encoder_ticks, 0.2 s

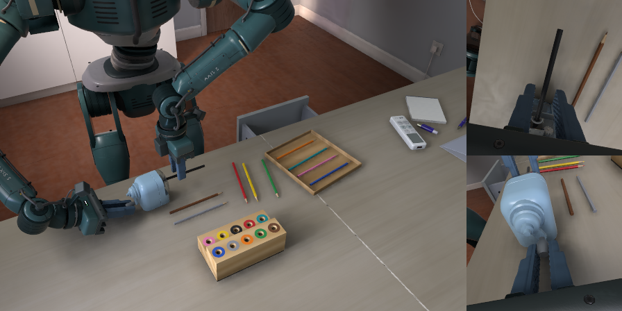R joints 42 45 -75 72 -41 62 -110, 413 -139 28, -15 90 -42, 99 16 -2, 13. L joints 93 8 -123 98 87 -58 10, 381 5 68, 1 1 -100, 99 16 1, 24. Torso joints 409. Base. Camera 1124 -171 762, -70 31 -65, 40 92 0
2530,2564,1192,2870,1582,2752,801,13,3101,2140,652,3165,3042,1386,2158,24,409,0,0,2048

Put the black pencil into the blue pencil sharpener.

2530,2564,1192,2870,1582,2752,801,12,3101,2140,652,3164,3042,1386,2158,64,409,0,0,2048
